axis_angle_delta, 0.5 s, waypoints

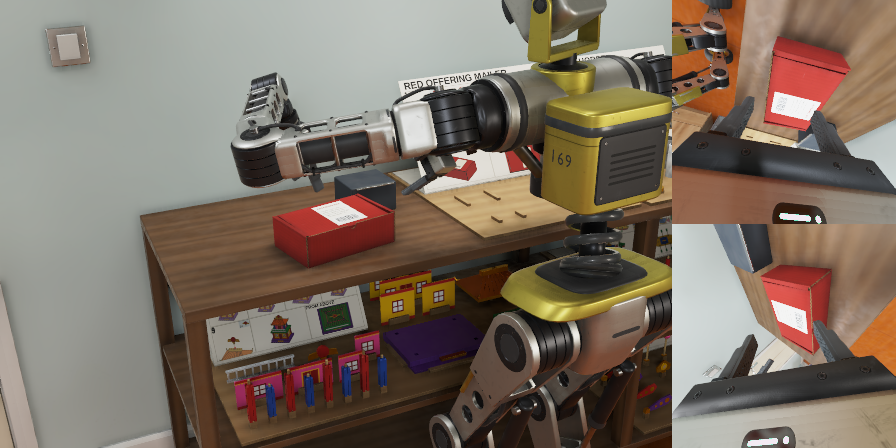R 410 94 177, 67 39 -63, -66 -7 -75, 79. L 456 290 185, 4 -34 -94, 99 11 0, 80. Base. Camera -946 897 718, 83 -40 -38, -45 -89 -4

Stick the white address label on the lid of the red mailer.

done
